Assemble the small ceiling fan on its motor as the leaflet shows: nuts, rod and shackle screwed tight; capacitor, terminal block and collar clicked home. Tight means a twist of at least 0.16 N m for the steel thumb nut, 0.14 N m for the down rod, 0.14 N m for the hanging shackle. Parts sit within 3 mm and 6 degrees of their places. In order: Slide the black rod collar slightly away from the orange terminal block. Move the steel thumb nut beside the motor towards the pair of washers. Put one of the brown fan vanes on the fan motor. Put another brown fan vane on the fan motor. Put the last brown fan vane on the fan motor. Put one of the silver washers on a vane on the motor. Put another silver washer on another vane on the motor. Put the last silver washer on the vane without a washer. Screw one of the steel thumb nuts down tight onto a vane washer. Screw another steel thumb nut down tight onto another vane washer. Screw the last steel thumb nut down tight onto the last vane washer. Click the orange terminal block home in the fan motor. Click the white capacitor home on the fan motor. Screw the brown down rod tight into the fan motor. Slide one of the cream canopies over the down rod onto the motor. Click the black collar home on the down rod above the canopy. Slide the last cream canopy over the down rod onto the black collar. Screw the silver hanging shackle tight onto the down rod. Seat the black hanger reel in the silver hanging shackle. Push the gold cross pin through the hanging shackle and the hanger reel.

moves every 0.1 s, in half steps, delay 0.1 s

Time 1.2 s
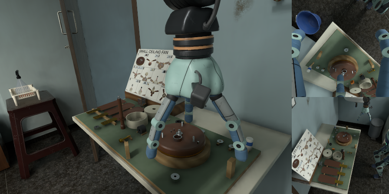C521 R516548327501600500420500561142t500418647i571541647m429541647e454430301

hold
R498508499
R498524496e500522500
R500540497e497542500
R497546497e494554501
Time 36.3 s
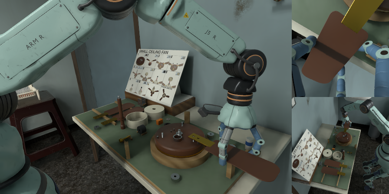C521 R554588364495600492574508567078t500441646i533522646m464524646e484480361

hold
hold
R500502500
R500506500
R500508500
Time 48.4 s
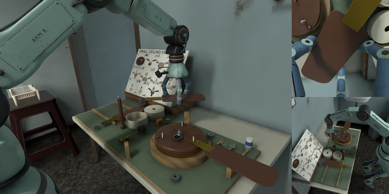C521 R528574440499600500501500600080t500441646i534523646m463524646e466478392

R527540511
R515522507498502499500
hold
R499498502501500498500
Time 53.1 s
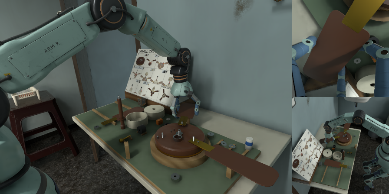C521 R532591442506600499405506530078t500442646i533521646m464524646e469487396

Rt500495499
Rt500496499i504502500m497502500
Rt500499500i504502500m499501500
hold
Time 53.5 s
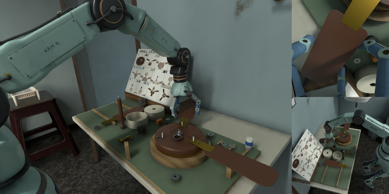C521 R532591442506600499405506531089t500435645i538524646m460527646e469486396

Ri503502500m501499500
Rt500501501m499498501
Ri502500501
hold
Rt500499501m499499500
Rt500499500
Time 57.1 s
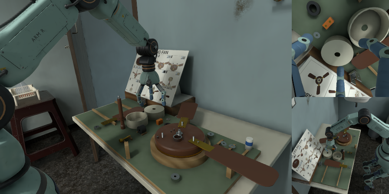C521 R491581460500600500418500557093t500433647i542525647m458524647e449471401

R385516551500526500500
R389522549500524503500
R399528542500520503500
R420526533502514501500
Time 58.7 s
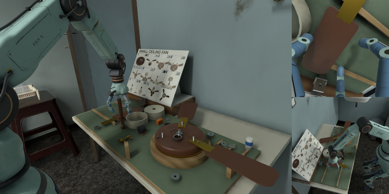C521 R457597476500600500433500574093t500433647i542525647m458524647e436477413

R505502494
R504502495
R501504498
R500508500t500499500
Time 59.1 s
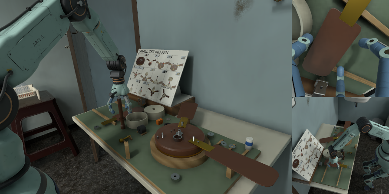C521 R458597475500600500433500574093t500433647i542525647m458524647e437477413

R500514500t500498500
R500518500t500499500
R500518500t500499500
R500518500
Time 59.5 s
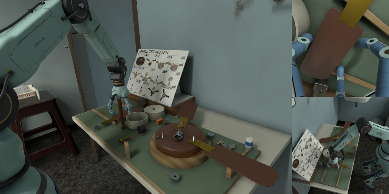C521 R458601475500600500433500574094t500432647i542525647m458524647e437479414

Rt500501500
Rt500499500
Rt500501500m499500500
R500502500m498500500
Rt500514500i496497500m504497500
R500500500t500520500
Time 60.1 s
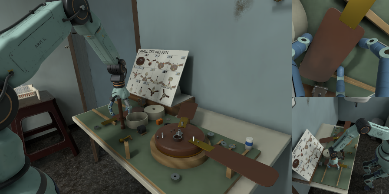C521 R458602475500600501433499574093t500433647i542525647m458524646e438480415

Rt500506500
Ri496497500m504497500
hold
Rt500502500i496496500
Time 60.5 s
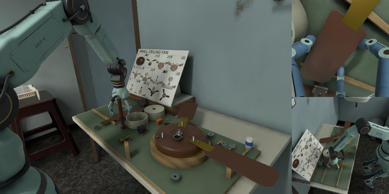C521 R458602475500600501433499574087t500438647i539524647m459524647e438480415

Rm500499500
Ri496496500
R500500500t500507500i498497499m503498500
Rt500510500i494495499m506496499
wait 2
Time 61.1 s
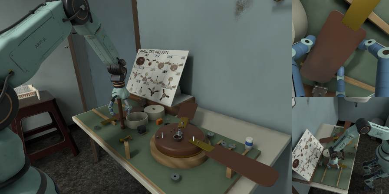C521 R458602475500600500433499574083t500440646i537524647m461524646e438480415

hold
hold
R500480500
R498458499500502500500
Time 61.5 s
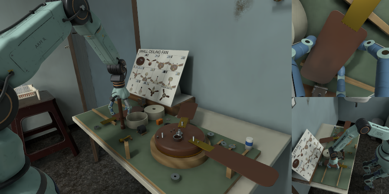C521 R458599475500600501433499574081t500441646i535523647m463524646e437479414

R495440496500508500500
R494428495498514499500
R492412491498520499500
R489400488500524500500
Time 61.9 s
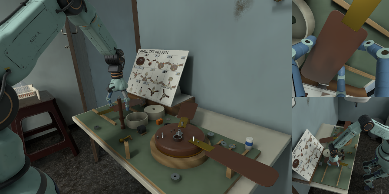C521 R457585474500600500440500580081t500441646i535523647m463524646e434469408

R488392486499528502500
R487388484499530502500
R486388486499532502500
R486388486498534499500
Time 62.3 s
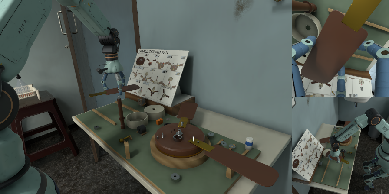C521 R454561470500600501460499591081t500441646i535523647m463524646e430457397

R486386486498536499500
R487386484499536502500
R487386484499538502500
R485388483497540500500
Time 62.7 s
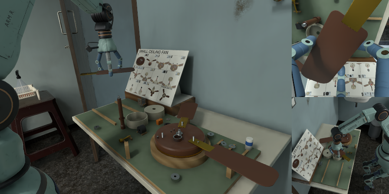C521 R451536467500600501486499599080t500441646i535523647m463524646e426449387

R487388474498542499500
R493396461500542500500
R500416436499542502500
R509440412499542502500
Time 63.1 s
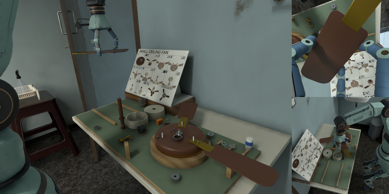C521 R449515458500600501518499598080t500441646i535523647m463524646e422443375

R517468396500542500500
R521488388498542499500
R522498387497544500500
R523500385497544500500
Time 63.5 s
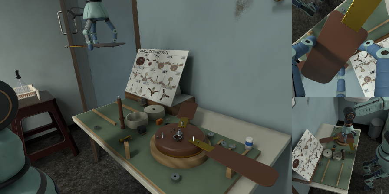C521 R453510434500600501548499588080t500441646i535523647m463524646e416437356

R523500385497544500500
R523500385497544500500
R523504388498542499500
R524512391498542499500
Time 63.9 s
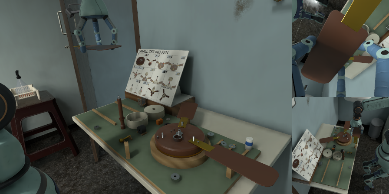C521 R458510410500600501574499567080t500441646i535523647m463524646e405435341

R526536398497542500500
R529562413497542500500
R529586441497540500500
R528604466498538499500
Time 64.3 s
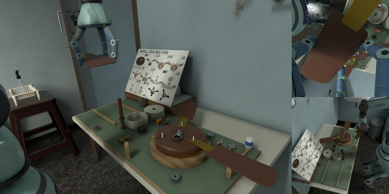C521 R464522392499600501591500541080t500441646i535523646m463524646e398436341

R526612480498538499500
R524612486498536499500
R523616488498534499500
R522614489498532499500
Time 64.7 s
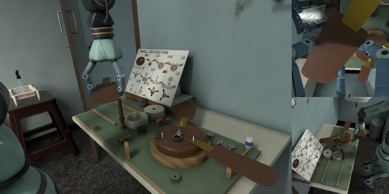C521 R469547388499600500599501515080t500441646i534523646m463524646e408436350

R522610489498530499500
R522606489500528497500
R520596491501522498500
R516582493501518498500
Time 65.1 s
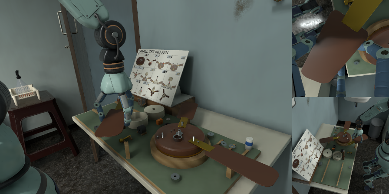C521 R474569386500600500600500495080t500441646i534523646m463524646e425439360

R513566493501514498500
R509548495501510498500
R504526495
hold
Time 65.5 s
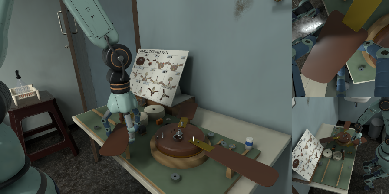C521 R476580385500600501599500487080t500441646i534523646m463524646e435443365

R500500500
hold
R500500500499506502500
R500502500499532502500
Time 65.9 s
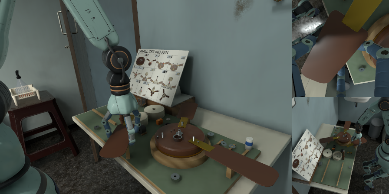C521 R476580385500600500598500482080t500441646i534523646m463524646e435443365

R500504500499558502500
R500504500500572503500
R500504500500574503500
R500504500500572503500
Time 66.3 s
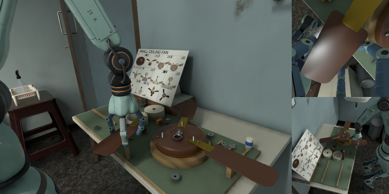C521 R476581385498600501580502440080t500441646i534523646m463524646e437444366

R500504500502574504500
R501504498502574504500
R501506498502570501500
R500512500502554501500
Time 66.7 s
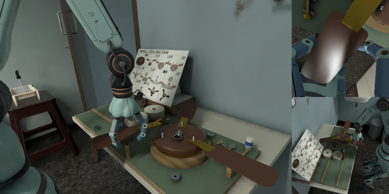C521 R476582385497600504536504407080t500441646i534523646m463524646e438445366

R498516499503534503500
R500510500502516501500
hold
R500500500
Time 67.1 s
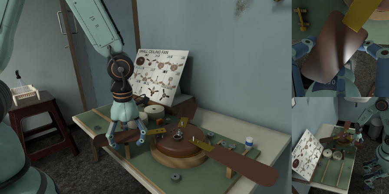C521 R476585385497600505521506402080t500441646i534523646m463524646e440446367

hold
hold
R500500500
R500504500500502500500
R500506500498502499500
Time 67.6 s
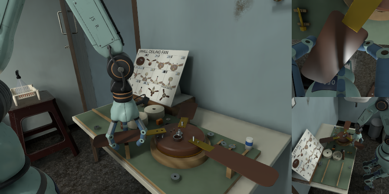C521 R476585385497600505521506402080t500441646i534523646m463524646e441446367

R500504500
R500504500
R500506500
R500506500
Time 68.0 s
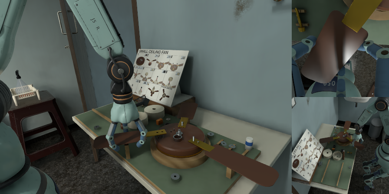C521 R476587385497600504521505402080t500441646i534523646m463524646e441446368

R499506502
hold
R500500500
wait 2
R500502500
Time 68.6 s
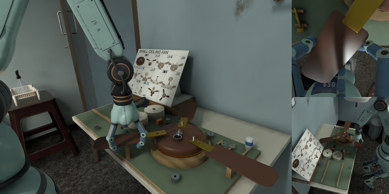C521 R476587385497600504521505402079t500441646i534522646m463524646e442447368

R500506500
R500506500500498503500
R500504500
R501506498502500501500
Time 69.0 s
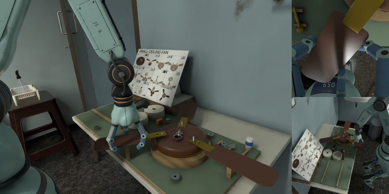C521 R476589385496600504521505402079t500441646i534522646m463524646e444448369

R500508500
R500508500
R500506500
R500506500
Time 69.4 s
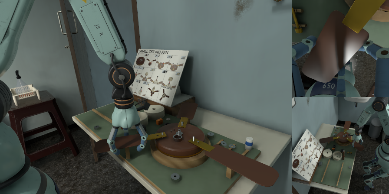C521 R476590385496600505521506402079t500441646i534522646m463524646e445449369

R500508500
hold
hold
hold
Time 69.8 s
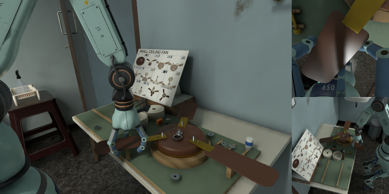C521 R476592385496600505521506402079t500442646i534522646m463524646e446449370

Rt500495499i504502500m496502500
hold
Rt500495499
Rt500496499i504502500
Rt500498500i504502500
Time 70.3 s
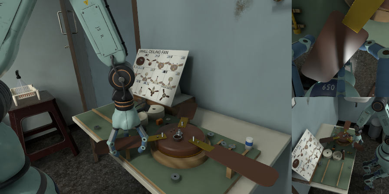C521 R476591385496600505521506402088t500436645i537524646m460526646e446449370

Rt500500501
hold
Ri502499501m499499501
Rt500500501i502499500
Rm499499500
Rt500499500m499499500
Rt500498500
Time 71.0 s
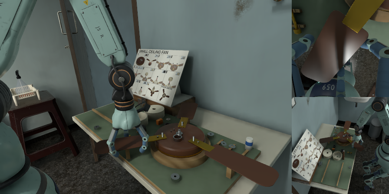C521 R476591385496600505521506402091t500435647i542525646m459525646e446449370

hold
R500498497498500499500
R501496493497500497500t500498500
R502492494495500496500
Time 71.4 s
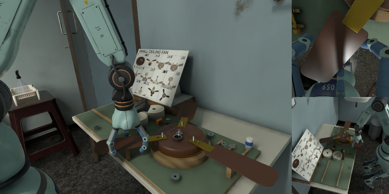C521 R476591384497600504521505402093t500433647i542525646m458525647e445449369

R503488497494500495500
R500480500495500496500t500499500
R498476499495500496500
R498484499
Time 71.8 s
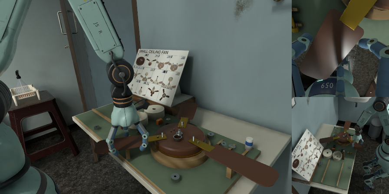C521 R476587383500600500521500402094t500432647i542525646m458525647e441446368

hold
hold
R500490500
R500478500
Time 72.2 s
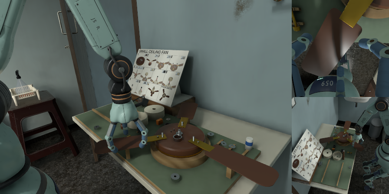C521 R476586383500600500521500402094t500432647i542525646m458525647e440446368

hold
R500494500
hold
hold
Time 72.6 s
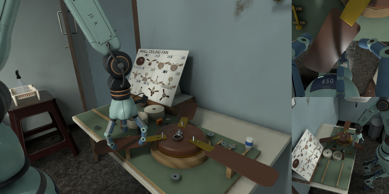C521 R476583383500600500521500402094t500432647i542525646m458525647e438445366

Ri501500500m499500500
Rt500493499i509504501m491505501
Rt500480495i525514499m475514499
Rt500467487i541523491m460523491
Rt500468482i540523485m461523485
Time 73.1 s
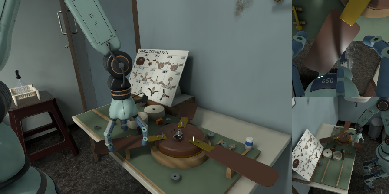C521 R476583383500600500521500402140t500413642i564537646m436537646e438445367

Rt500479485i528516485m472516485
Ri517510487m482510487
hold
Rt500492493
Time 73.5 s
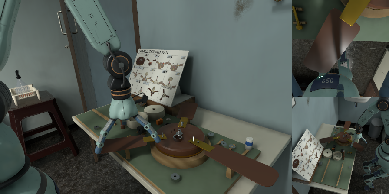C521 R476583383500600500521500402142t500394630i594554630m406554630e438445367

Rt500497497
R503500503500496500500
R521498519500470500500
R540496540500442500500
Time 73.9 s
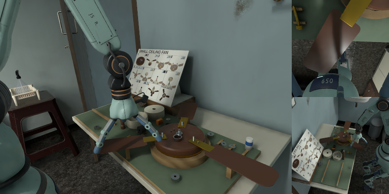C521 R478583385500600500530500405142t500391627i594554630m406554630e439445367

R548494549500426500500
R548494549502418501500
R545494544502414501500
R543494542500412500500
